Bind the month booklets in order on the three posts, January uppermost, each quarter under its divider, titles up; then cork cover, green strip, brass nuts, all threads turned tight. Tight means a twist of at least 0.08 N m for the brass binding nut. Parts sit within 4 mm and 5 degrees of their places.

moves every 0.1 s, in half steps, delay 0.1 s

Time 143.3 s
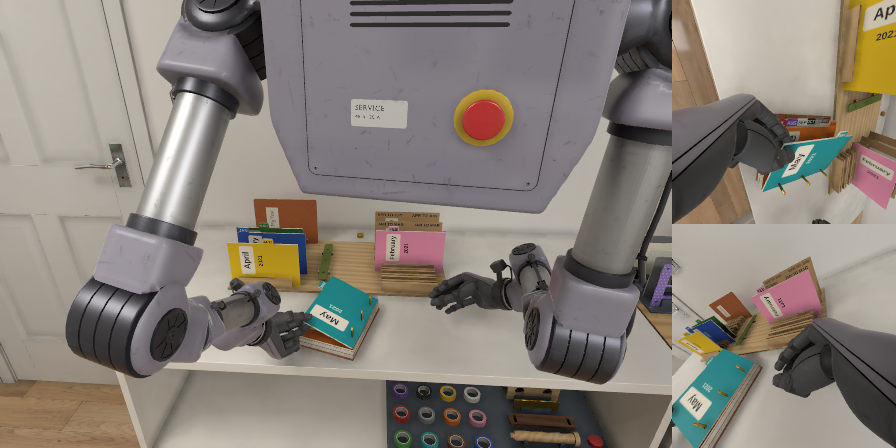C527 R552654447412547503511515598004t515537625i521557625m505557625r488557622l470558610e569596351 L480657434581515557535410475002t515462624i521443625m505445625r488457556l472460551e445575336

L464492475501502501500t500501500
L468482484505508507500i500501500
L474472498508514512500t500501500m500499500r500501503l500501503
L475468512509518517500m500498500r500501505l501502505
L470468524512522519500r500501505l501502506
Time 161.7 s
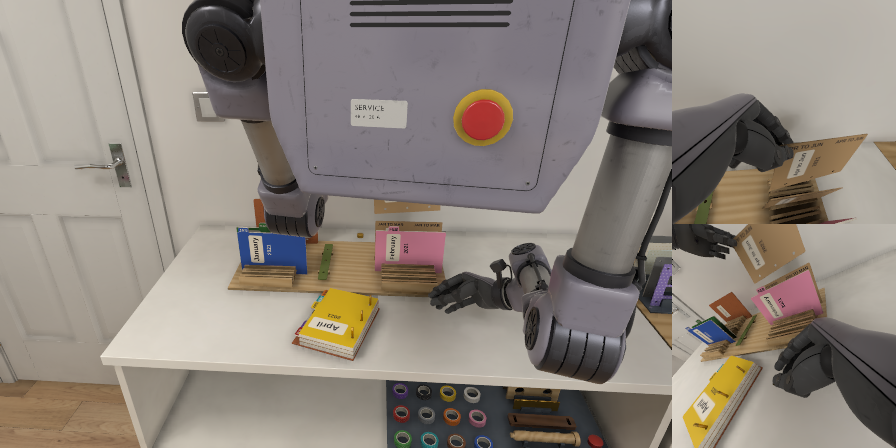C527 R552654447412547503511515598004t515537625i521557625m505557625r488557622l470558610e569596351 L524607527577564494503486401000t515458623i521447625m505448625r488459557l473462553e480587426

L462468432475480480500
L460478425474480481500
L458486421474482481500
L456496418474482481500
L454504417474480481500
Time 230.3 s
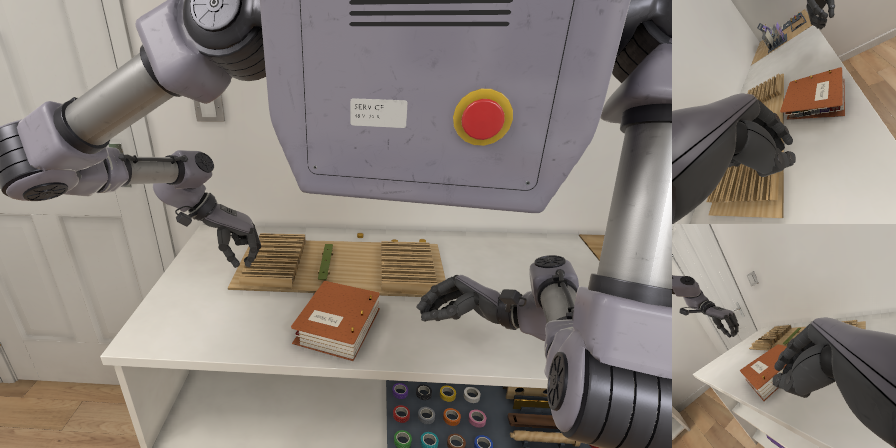C527 R540636414415552502490480598004t515537625i521557625m505557625r488557622l470558610e561585320 L444636463504600498402504478009t515465624i522440625m505441625r489460566l473463559e395551393

hold
L500500500500500500500
hold
B501500499
B508499491
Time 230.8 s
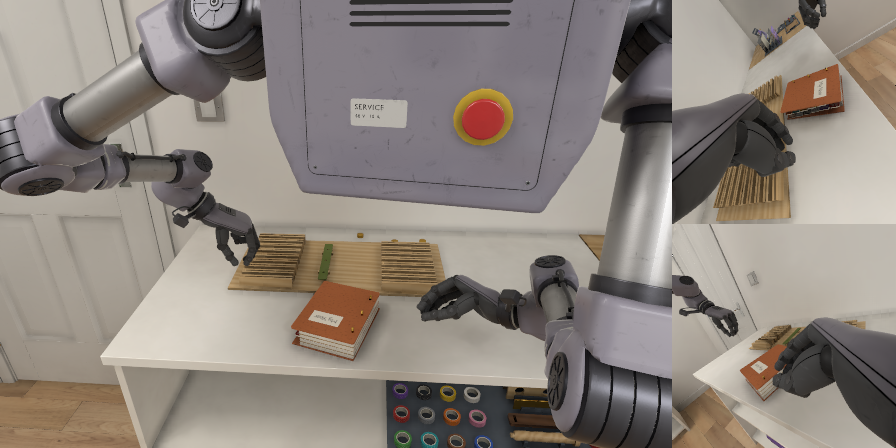C527 R540636414415552502490480598004t515537625i521557625m505557625r488557622l470558610e561585320 L443636463504600501402504482009t515465624i522440625m505441625r489460566l473463559e394550394

B522498477
B537496462
B548494452
B554492446
B554492445
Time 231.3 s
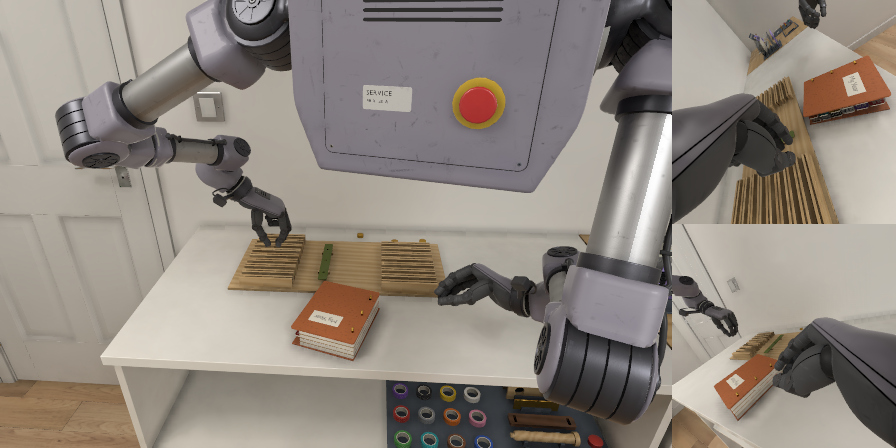C527 R555636430416552515505480598004t515537625i521557625m505557625r488557622l470558610e562585333 L466636493504600501400504496009t515465624i522440625m505441625r489460566l473463559e408550431

B547494451
B537495462
B523497476
hold
hold
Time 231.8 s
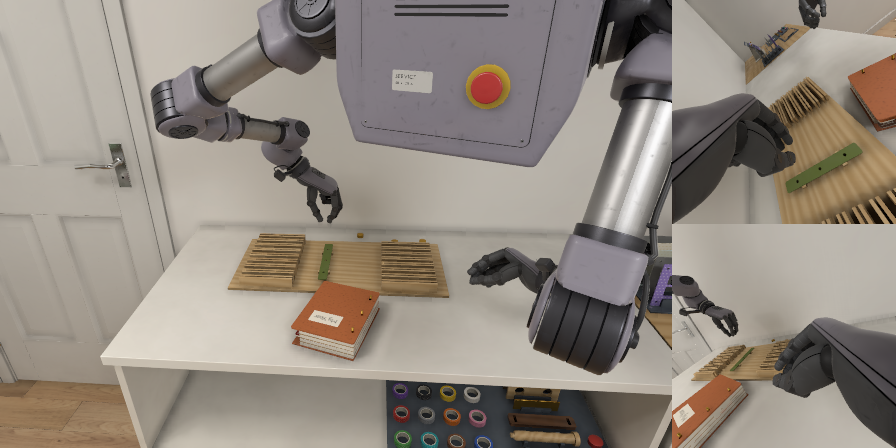C527 R570636442419553525517480597004t515537625i521557625m505557625r488557622l470558610e565585344 L490636515504600500400504509009t515465624i522440625m505441625r489460566l473463559e424550460

hold
hold
hold
hold
L500514500t500503500i500497500m500497500
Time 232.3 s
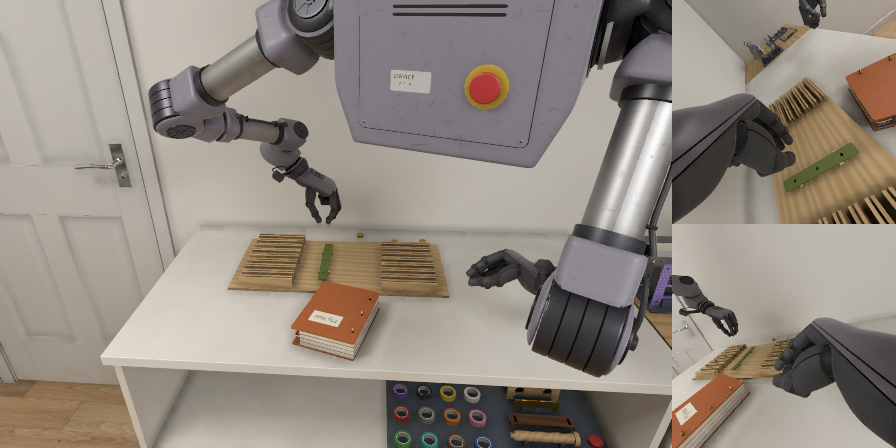C527 R569636441418552524516480597004t515537625i521557625m505557625r488557622l470558610e565585344 L489636514504600500400504508009t515465624i522440625m505441625r489460566l473463559e424550459

L501530501t500507500i501494500m500493500
L503550500t500510500i501491500m500490500
L501562501t500511500i501490500m500489500
L501564501
L501554501
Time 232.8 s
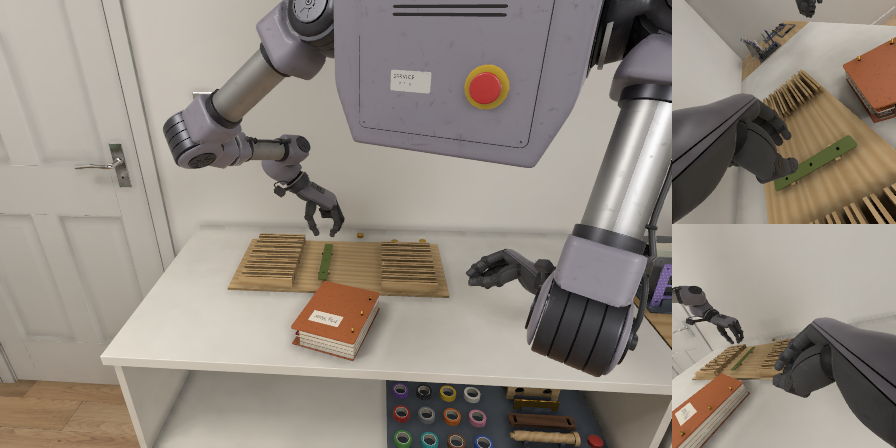C527 R569636441418553525516480597004t515537625i521557625m505557625r488557622l470558610e565585344 L489648514504600500400504508031t515476624i523430625m505430625r489460566l473463559e431563454

L501540501
L500528500500502500500
L500514500
hold
hold
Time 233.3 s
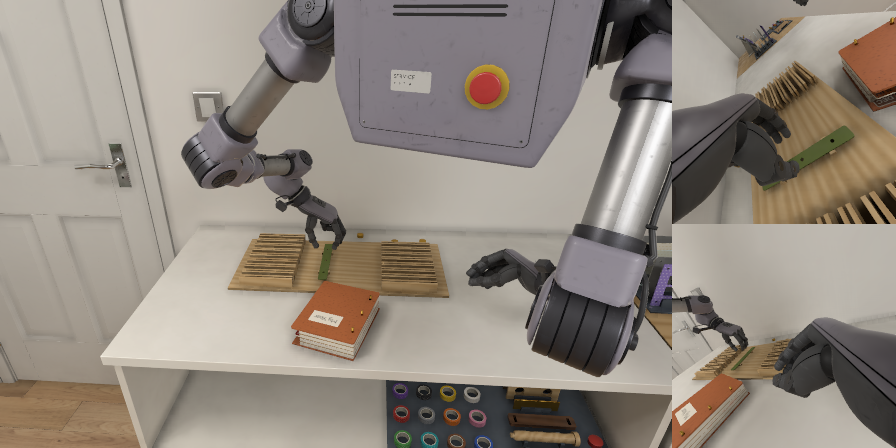C527 R569636441418552525516480597004t515537625i521557625m505557625r488557622l470558610e565585344 L490656514504600500401504509036t515479624i523428625m505428625r489460566l473463559e439573452

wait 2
L500514500t500498500
L500530500t501494499i500502500m500503499r500500499l500500499
L500538500t500499500i500499500m500501500r500501500l500500501
L500536500501498499500t500496500i500502500m500502500r500500499l500500499
L499534501t500503501i500500501m500499501r500500501l500500501
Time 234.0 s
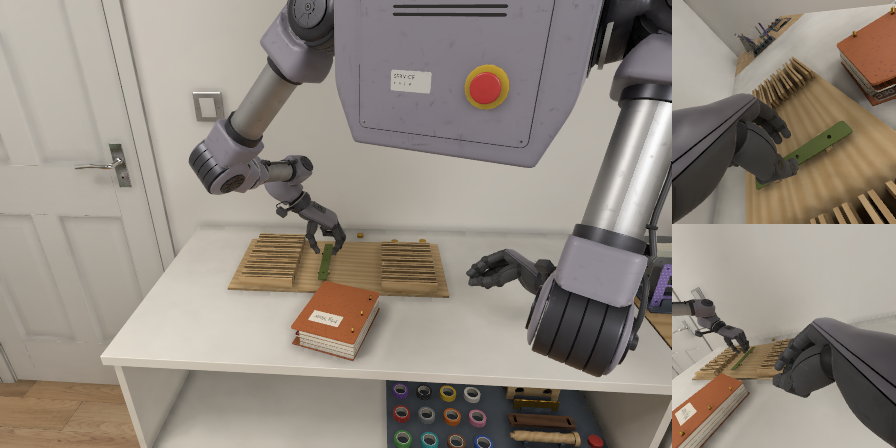C527 R569636441418553524516480597004t515537625i521557625m505557625r488557622l470558610e565585344 L490661514504600500400504509031t515475624i523429625m505429625r489460566l473463559e443576452

L500528500500500500500
L500520500i500499500
L499514499
hold
hold
